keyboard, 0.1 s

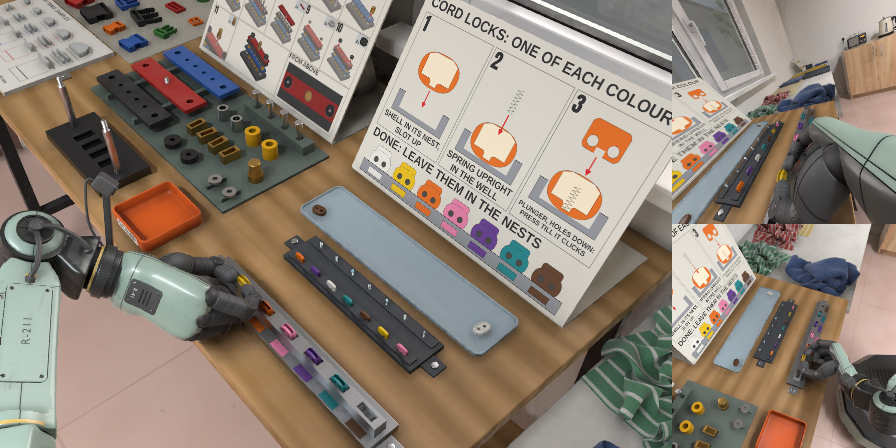R -124 680 587, 64 55 54, 64 0 -76, 6, tips 23 37 128, 24 73 131, 8 52 84, -13 49 75. Base. Camera 713, -1 70 72, 100 1 0

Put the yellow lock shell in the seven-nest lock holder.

> a1 x2
